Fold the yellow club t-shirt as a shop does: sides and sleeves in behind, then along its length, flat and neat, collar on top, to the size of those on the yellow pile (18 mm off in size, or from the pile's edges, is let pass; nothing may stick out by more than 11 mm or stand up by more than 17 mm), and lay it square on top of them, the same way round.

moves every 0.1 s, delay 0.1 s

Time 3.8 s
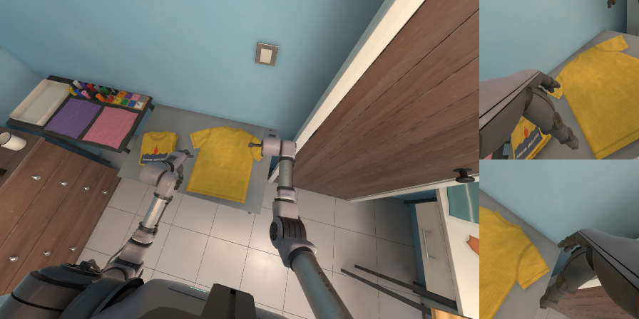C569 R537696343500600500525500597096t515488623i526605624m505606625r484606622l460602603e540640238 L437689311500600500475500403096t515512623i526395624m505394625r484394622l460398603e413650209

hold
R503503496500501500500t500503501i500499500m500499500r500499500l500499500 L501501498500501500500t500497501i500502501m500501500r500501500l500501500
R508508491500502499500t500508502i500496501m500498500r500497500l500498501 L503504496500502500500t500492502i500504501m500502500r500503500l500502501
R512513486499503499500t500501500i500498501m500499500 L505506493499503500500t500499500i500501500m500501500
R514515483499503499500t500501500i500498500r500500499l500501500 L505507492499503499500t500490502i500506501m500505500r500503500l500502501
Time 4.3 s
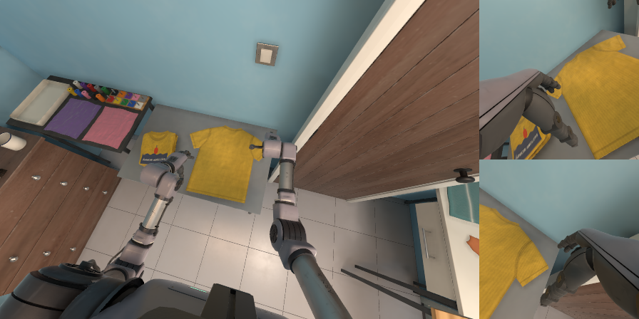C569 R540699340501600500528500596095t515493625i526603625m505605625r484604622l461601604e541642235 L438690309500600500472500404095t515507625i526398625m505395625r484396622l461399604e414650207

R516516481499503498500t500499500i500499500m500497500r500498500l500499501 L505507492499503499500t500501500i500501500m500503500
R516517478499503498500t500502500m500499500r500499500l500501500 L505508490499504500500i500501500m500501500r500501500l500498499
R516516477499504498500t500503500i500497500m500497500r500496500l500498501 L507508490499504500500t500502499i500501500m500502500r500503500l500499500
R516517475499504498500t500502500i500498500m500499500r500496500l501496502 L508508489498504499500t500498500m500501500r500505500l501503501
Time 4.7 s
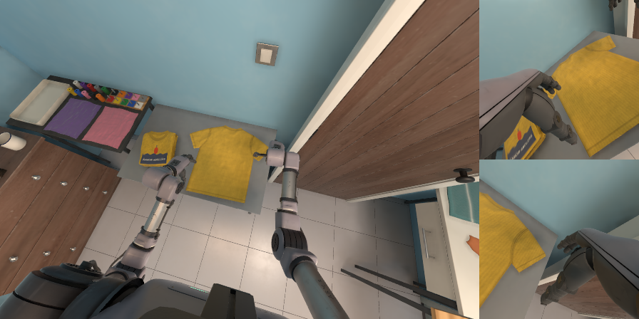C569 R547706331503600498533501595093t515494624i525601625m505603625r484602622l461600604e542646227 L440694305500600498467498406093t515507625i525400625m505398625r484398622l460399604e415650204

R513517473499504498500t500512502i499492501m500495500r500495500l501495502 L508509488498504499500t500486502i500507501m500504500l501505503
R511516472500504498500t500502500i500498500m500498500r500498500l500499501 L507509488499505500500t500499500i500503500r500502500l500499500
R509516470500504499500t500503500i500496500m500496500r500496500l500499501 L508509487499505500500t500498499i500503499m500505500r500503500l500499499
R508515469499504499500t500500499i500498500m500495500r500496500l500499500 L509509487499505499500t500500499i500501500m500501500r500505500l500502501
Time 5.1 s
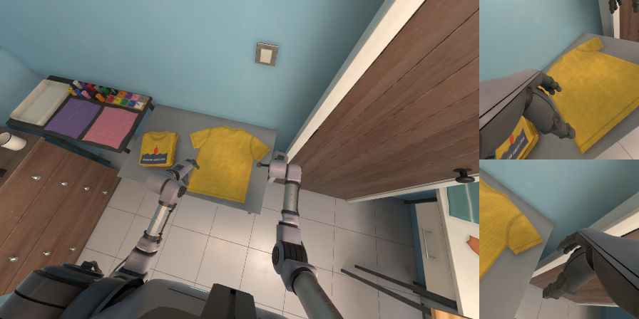C569 R552713319505600497538500592084t515499625i525596626m505600625r485597621l462595607e542651216 L444697300501600496460497408083t515501625i525405626m505402625r485403622l461402606e418650201

R506514468499503499500t500503500i500496500r501494500l501496502 L509509487499505499500t500485501i500507501m500505500l501506503
R505513467500503499500t500504500i500496500m500495500l501497501 L508509486499505499500t500501500i500502500m500503500r500502500l500502501
R506512465500504499500t500504500i500496500m500495500r500495500l501497501 L509510485499505499500t500500499i500503499m500505500r500504500l501503501
R505511465499504499500i500496500m500495500r500496500 L509509486499506499500t500503499i500501499m500505500l501503501
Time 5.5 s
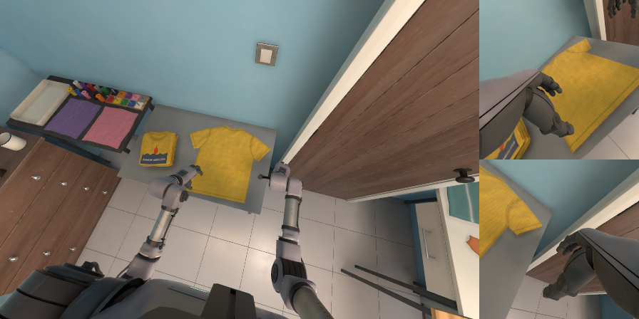C569 R554718304507600497543500590074t515503625i524591626m505593625r485591621l463590609e541654203 L447701294502600494454496411074t515497625i525409626m505407625r485407622l462408608e421650196

R504509465499503499500t500503500i500496500m500495500r500495500l501496501 L510509486499506498500i500504500m500505500r500505500
R503508465499503499500t500504500i500496500m500495500r500496500 L509508485499505498500t500496500i500504500m500505500r500504500l501504501
R503507465500503499500i500496500m500495500r500495500l501495500 L509508485499505499500t500496500i499506500m500505500r500505500l501506501
R502505465500503499500t500504500i500496500m500495500r500496500 L509507486500505499500m500505500r500504500
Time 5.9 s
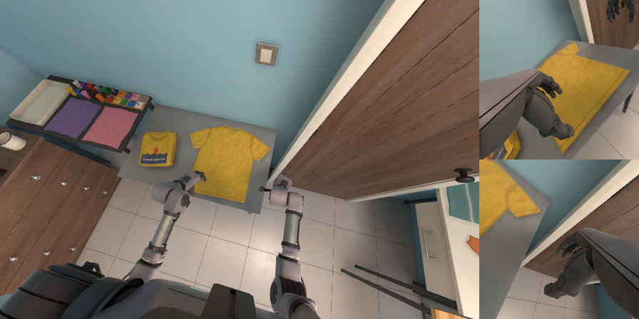C569 R556722289508600496547500588064t515507625i524586626m505587625r486585621l464585610e539655189 L452705287504600493446496416066t515494625i524414625m505413625r486413622l464413609e424649192

R501503466500503500500t500504500i500496500m500495500r500495500l501496500 L509507486500504499500t500496500i500505500m500505500r500505500l501505500
R500502467499503500500i500495500m500495500r500496500l501497500 L508507487500504499500t500496500m500504500
R501501468499503499500t500504500i500495500m500495500r500495500l501496500 L509507487500504498500t500496500i500504500m500505500r500505500l501504500
R500500469500503499500t500504500i500495500m500495500 L508506487500504498500t500496500i500503500
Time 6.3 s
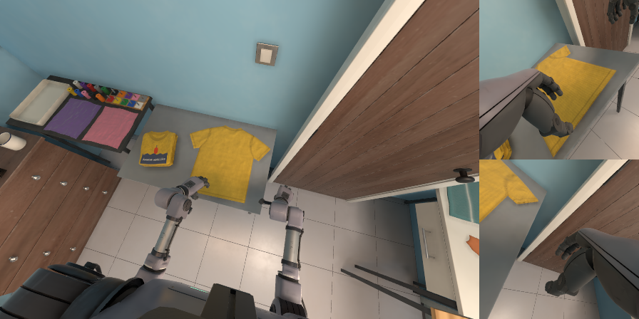C569 R556723277508600495551500586056t515510625i524581626m505581625r486581621l465581610e538654179 L455708282505600493442497419057t515490625i524418625m505418625r486418622l465418609e427649189

R498499471500503500500t500504500i500495500m500495500r500496500l501496500 L507505488500504499500t500496500i500504500m500504500r500504500l501504500
R498498473t500504500m500496500r500497500 L508504489500504499500t500496500i500503500m500503500r500503500
R499497475500502500500t500504500i500496500m500496500r500496500l501496500 L507504490500503499500t500496500i500504500m500504500r500504500l501503500
R499497476500502500500t500505500i500497500m500497500r500497500 L507504490500503499500t500496500l500502500
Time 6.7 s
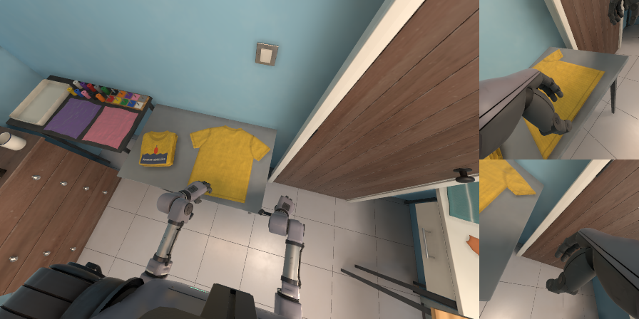C569 R556722263508600495554500584045t516516625i523575626m505575625r487576621l466576610e535650165 L459710277506600493437498423047t515485625i523423625m505423625r487423622l466423609e430647184

R498497478500502500500t499505500i500496500m500497500r500496500l501497500 L506504490500503499500t500496500i500503500m500503500r500503500l501503500
R498496481500502500500t499505500m500497500 L505503492500503499500m500501500r500503500
R498495483t500502500m500499500r500497500l501497500 L504503493500502499500t500487498i499507499m500504499l501503500
R498496484500501500500t501511498i499493499m500497499 L505502493500502499500t500499500i500501500m500502500l500501500
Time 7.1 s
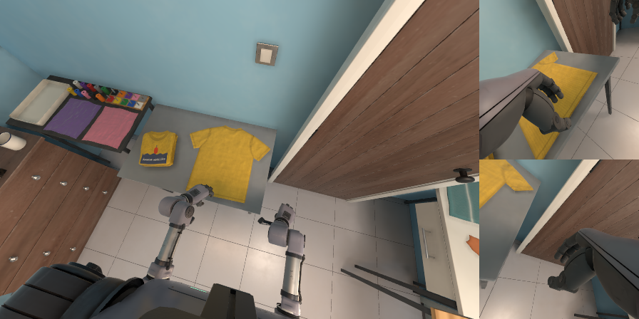C569 R555720254508600495556500583036t515521625i523571626m505572625r487572621l467573610e533647157 L461711273507599493434499425038t515480624i523427625m505426625r487427622l466426609e432647182

R499497488500501500500t500502500i500499500m500499500l500499500 L504502495t500497500i500501500l500501500
Rt500506499i500497499m500498500 Lt500503501
Rt500497500i500503500m500500501
Rt500498500
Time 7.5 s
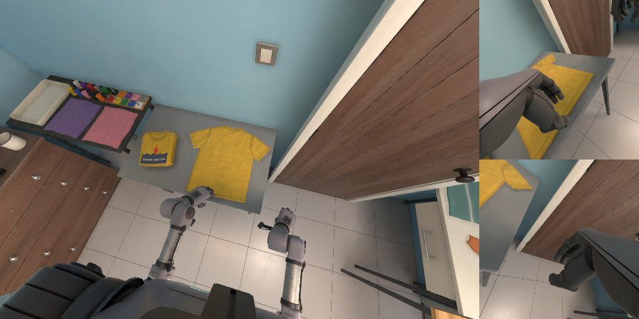C569 R555719251508600495557500582028t515526624i522568625m505570625r487571621l467571610e532646155 L462712272508599493433500426036t515478625i523428625m505427625r487427622l466427609e432646181

hold
B500502499
B500506495
B499512489
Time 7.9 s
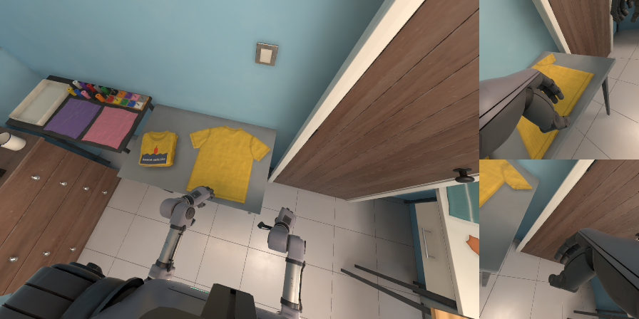C569 R554719251508600495557500582032t515524624i523570625m505570626r487571621l467571610e531646155 L462712272508599492432500426036t515479625i523428625m505427625r487427622l466427609e432646181

B499518484
B499524478
L499499500 B499530473
B498536468
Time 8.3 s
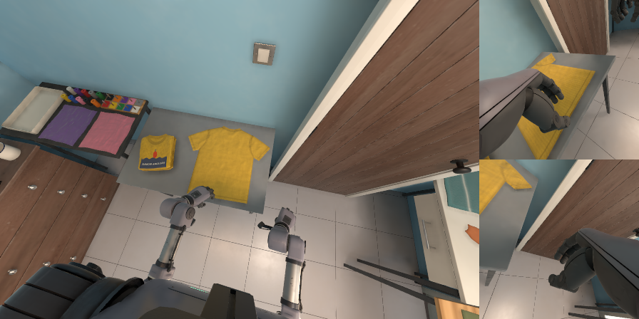C569 R549717260508600495558500582032t515524624i523570625m505570626r487571621l467571610e528644163 L457710281508599492432500427036t515479625i523428625m505427625r487427622l466427609e428644189

B498541464
B499545460
B499550455
L499500501 B499554451
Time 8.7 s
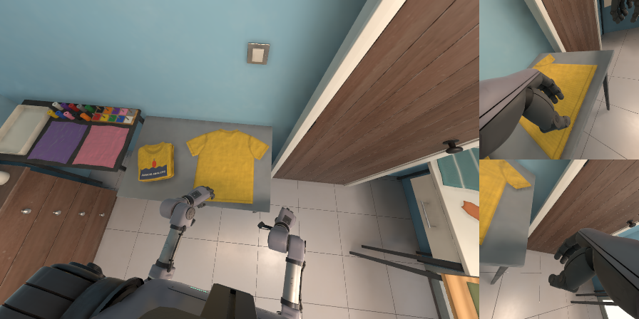C569 R549715253508600495558500581032t515524624i523570625m505570626r487571621l467571610e528641157 L456707275508599492432500427036t515479625i523428625m505427625r487427622l466427609e429642183

B499558448
B499563444
B499565443
B499567440
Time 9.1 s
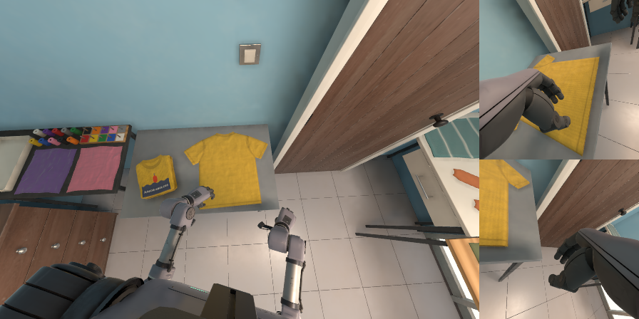C569 R544718252507600494562500579032t515524624i523570625m505570626r487571621l467571610e517645157 L453711278507599492429499430036t515479625i523428625m505428625r487427622l466427609e419645189

B499569438
B500572436
B500574434
B500573434
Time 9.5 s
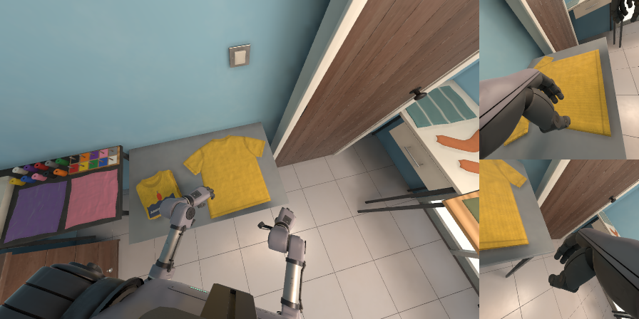C569 R546716256507600495560500580032t515524624i523570625m505570626r487571621l467571610e521643160 L454709279507599492430499428036t515479625i523428625m505428625r487427622l466427609e423643190

B500575432
B499574434
B499573435
B499572435
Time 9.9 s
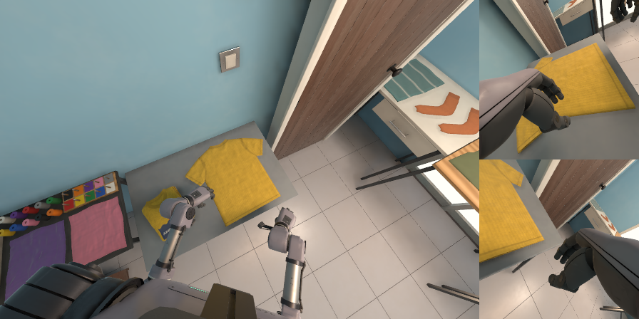C568 R547716255507600495560500580032t515524624i523570625m505570626r487571621l467571610e522642159 L455708278507599492430499428036t515479625i523428625m505428625r487427622l466427609e423643189

B500570437
B500569439
B499568440
B499564443
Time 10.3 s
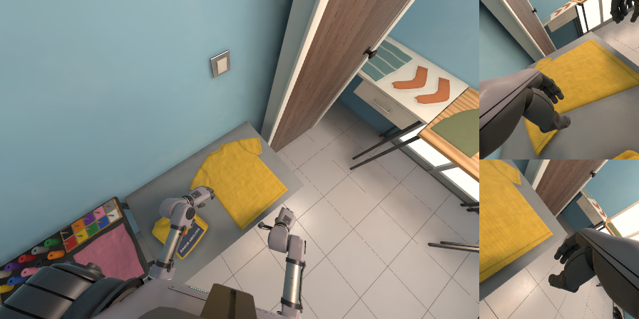C568 R548715251507600495562500579032t515524624i523570625m505570626r487571621l467571610e521642156 L457708277507599492429499430036t515479625i523428625m505428625r487427622l466427609e423642188

B499559447
B499556449
B499552453
B499548457
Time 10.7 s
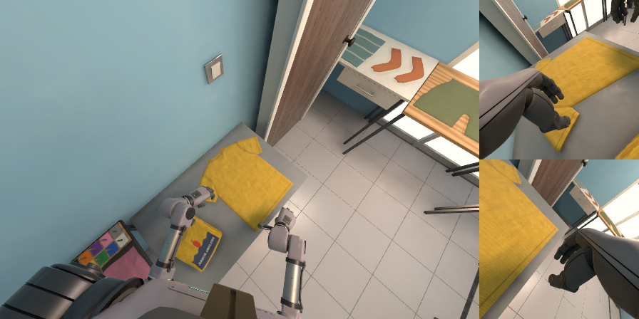C569 R551714251507600495559500581032t515524624i523570625m505570626r487571621l467571610e531641155 L459707273507599492431499428036t515479625i523428625m505428625r487427622l466427609e431641181

B498542463
B498538466
B499532472
R501500500 B499526476
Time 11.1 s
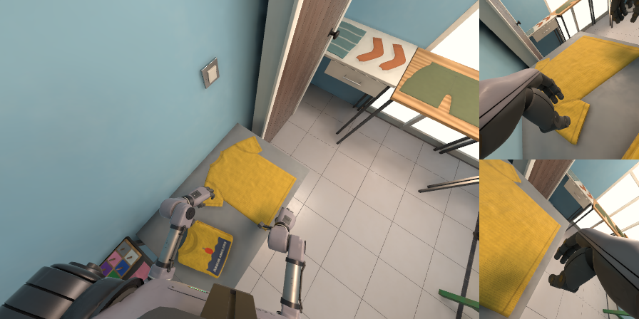C568 R550716255508600495558500582032t515524624i523570625m505570626r487571621l467571610e528642159 L458708276508599492432499427036t515479625i523428625m505428625r487427622l466427609e428643186

B499520481
B499514487
B499509493
hold
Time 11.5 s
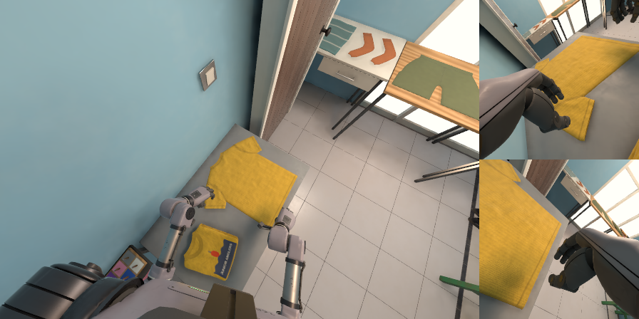C569 R550717254508600495558500582032t515524624i523570625m505570626r487571621l467571610e527643157 L458709274508599492432500426036t515479625i523428625m505428625r487427622l466427609e428644184

hold
hold
hold
hold
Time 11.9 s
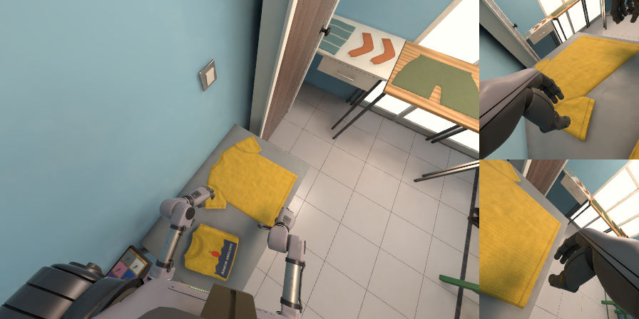C569 R551717254508600495557500582032t515524624i523570625m505570626r487571621l467571610e528643157 L458709274508599493433500426036t515479625i523428625m505428625r487427622l466427609e429644183

hold
R498503498501500500500 L500505500
R496507496502499500500 L499510500
R494510494502499500500 L498514499501500500500
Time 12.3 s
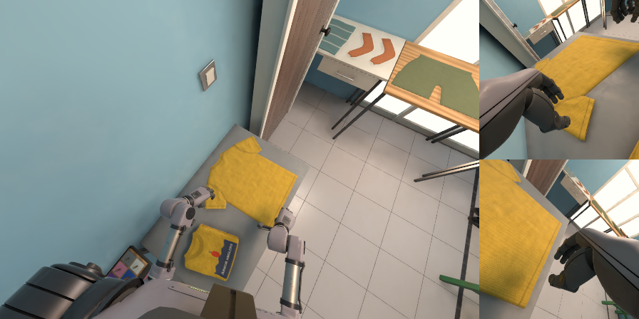C569 R550718253508600496557499582032t515524624i523570625m505570626r487571621l467571610e528643156 L458711274508599492433500426036t515479625i523428625m505428625r487427622l466427609e429644184

R493511494502499501500 L498516500
R491513493503499501500 L498518500501499500500
R491514493504499500500 L498520500
R490515493503498500500 L498521498501499501500
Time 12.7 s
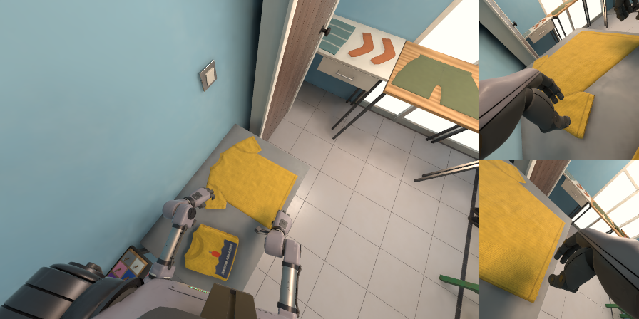C569 R547723251507600500556496583032t515524624i523570625m505570626r487571621l467571610e527642155 L458718274508599494433501426036t515479625i523428625m505428625r487427622l466427609e428644185

R489515493503498501500 L497521499502499501500
R489515493503499501500 L498521500
R488516494503499500500 L498521500501500500500
R488514496503499500500 L498519500501500500500
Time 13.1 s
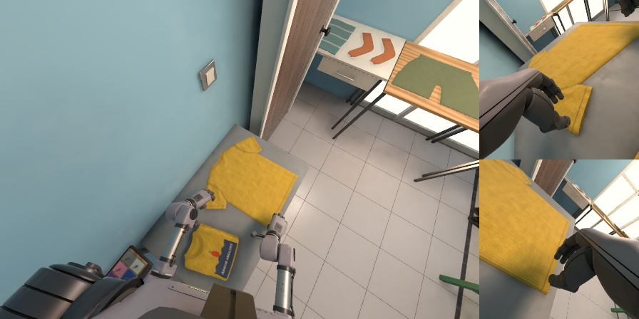C569 R542730248507600505554492584032t515524624i523571625m505570626r487571621l467571610e523641154 L456728274507600496434502425036t515479625i523428625m505428625r487427622l466427609e428645187

R489512496502499500500 L498517499
R491511496501499500500 L498515499501500500500
R492509498501499500500 L499512500
R495505500 L499506500
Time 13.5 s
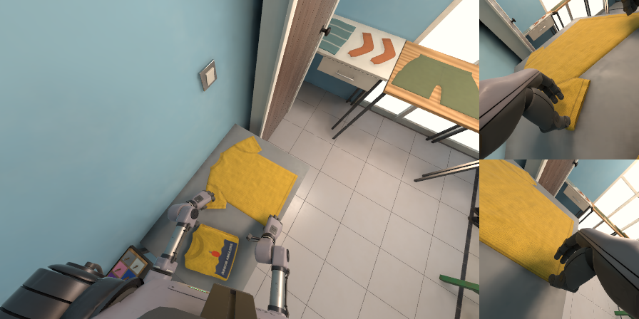C569 R538735246507600507553490585032t515524624i523570625m505570626r487571621l467571610e521640155 L456734274507600497434503425036t515479625i523428625m505428625r487427622l466427609e428646189

hold
hold
hold
L500501500
R500503499 L500503500
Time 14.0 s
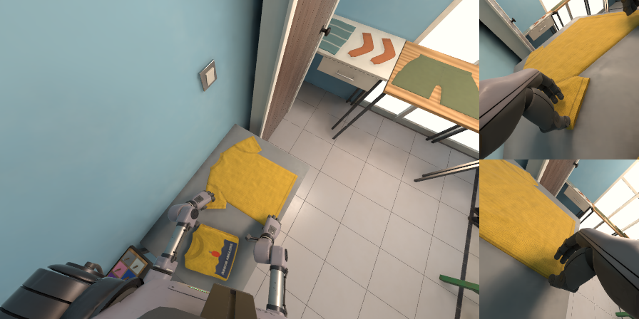C569 R537735246507599508552490585032t515524624i523570625m505570626r487571621l467571610e521641155 L456735274507600497434503425036t515479625i523428625m505428625r487427622l466427609e428646190

R500506499 L500505500
R500507500 L500506501
R500507500 L500506501
R500507500 L500506500
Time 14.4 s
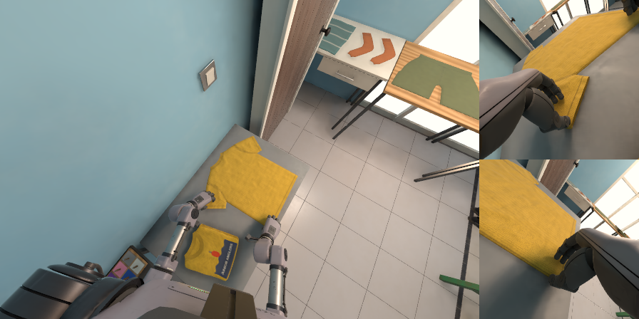C569 R537738246507599508552490585032t515524624i523570625m505570626r487571621l467571610e521641157 L456737274507600497434503425036t515479625i523428625m505428625r487427622l466427609e428647191

R500507500 L500506499
L500505500
R501504499
R501502499t501499501 L500503499
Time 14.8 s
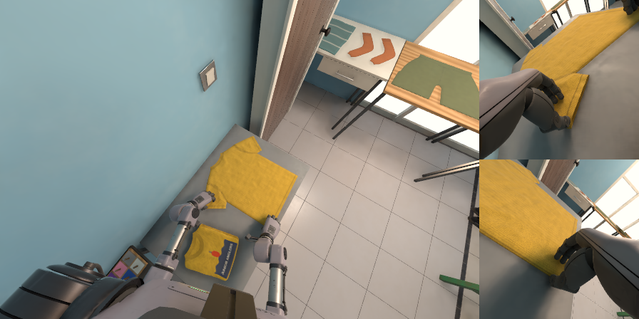C569 R537739246506600507552491585032t514524624i523570625m505570626r487571621l467571610e522642157 L456739274507600497434502425036t516479625i523428625m505428625r487427622l466427609e428647192

Rt501499501
R500501500t501499501 L500502499501500500500t498499499
Rt501499501
hold
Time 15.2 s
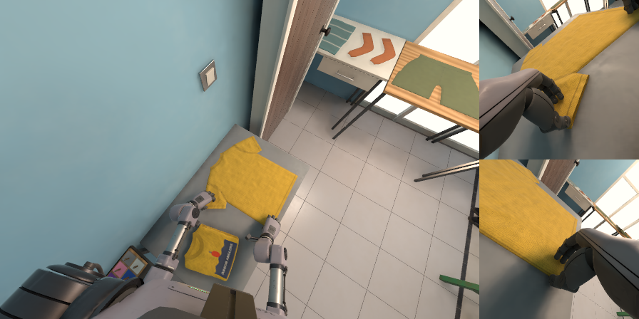C569 R537738246506600507552491585032t515524624i523570625m505570626r487571621l467571610e521642157 L456738274506600497434502425036t516479624i523428625m505428625r487427622l466427609e428647191

L500501499
L500501499r500501500l500501500
R500502499 Lt500495500i500503500m500501500r500505500l501504500
Lt501490498i500505499m500503499r501506500l501505500
Lt501487498i500506499m500504499l501505500
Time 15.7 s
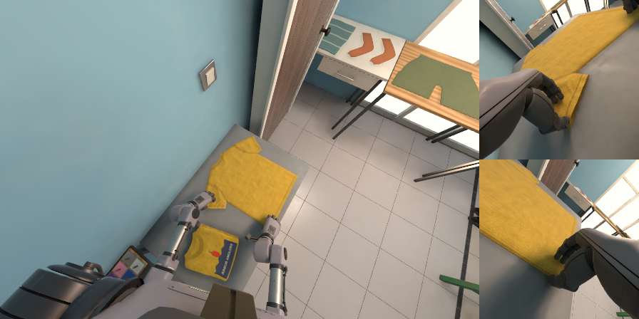C569 R537738246506600507552490585032t515524625i523570625m505570626r487571621l467571610e521641157 L456738274507600498434503425033t515477624i523429625m505428625r487430622l467429609e428647191

Lt501493499r500503500l501504500
Lt500499500i500501500m500502500r500503500
Lt500503501r500503500l501503500
Lt500504502i500499501m500502501
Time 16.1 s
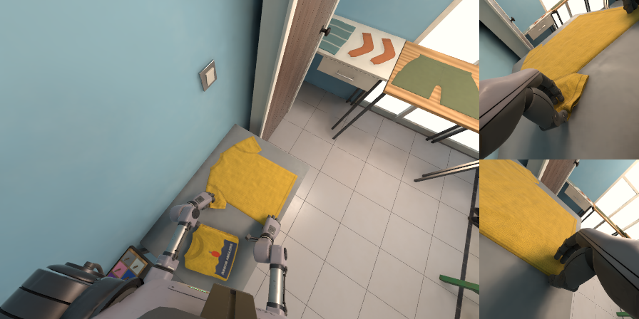C569 R537738246506600507552490585032t515523625i523570625m505570626r487571621l467571610e521641157 L456739274507600498434503425021t515468622i522434624m505431624r488434622l468434609e428647191

R500503500499500500500 L500502500t500504502m500501501
R500503500497500502500 Lt500503501r500501500l500501500
R500503500496501502500 L499503499i500501500m500502500r500502500l500502500
R500502500496501502500 Lr500503500
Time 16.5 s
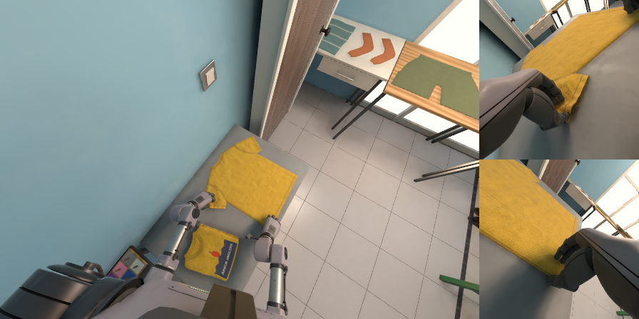C569 R537738246505600505552493585032t515524625i523570625m505570626r487571621l467571610e522642157 L456739274507600498434503425023t516471624i522433625m505432625r488436622l468436609e428647191

R500502500496500503500 Lr500502500
R500503500496500503500
R500502499497500501500t500499500
Rt500502500m500499500r500499500l500499500 L499502498
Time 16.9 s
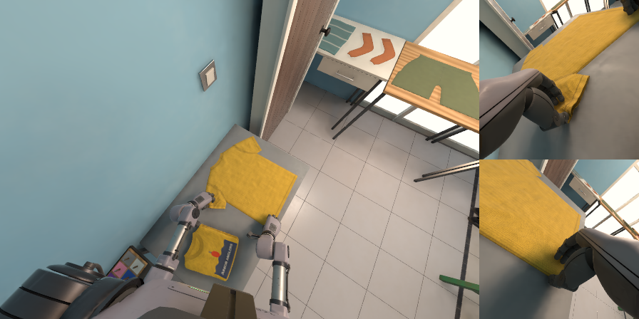C569 R537739247501600499553500585032t516523625i523570625m505570625r487571621l467571610e524643158 L456739274507600498434503425023t516471624i522434625m505433625r488439622l469437609e428647191

R499503499t500504499r500497500l501497500 L500502499t499503500i500499500m500500501r500498500l500499500
R500503500t500512497i500497499m500498499r500495500l501495500 L501503500r500495500l499496500
Rt500502500i500499501m500498501r500498500l500498500 L501503500t499503501i500498500m500499500r499493500l499494500
R501502500t500501501i500498501m500496501r500498500l500498500 L501503500t499501501i500500501m500500501r500497500l499496500
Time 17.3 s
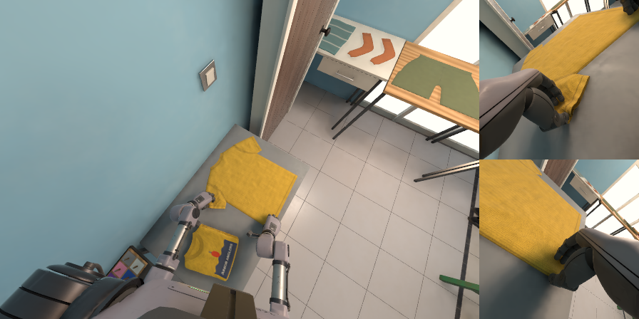C569 R538739247502600499553500585024t515530623i522569624m505569624r487567621l468568610e524643159 L456739274507600498434503425024t516473623i522433625m505434625r488436622l468435609e429647192

R501502500i500498501r500499500 L501502500t500498500i500501500m500500501r500501500l500501500
R501503500t500505499i500498500m500499500r500497500l501497500 L501503501t500488497i499506498m500503499r501506500l501505500
R500503500499500501500t502521493i499491497m500495498r500495500l501495500 L502503501t502475492i499513496m500507498r501506500l501506500
R500503500t503533486i499484495m500491497r500495500l501495500 L502502501t503467486i499518494m500509497
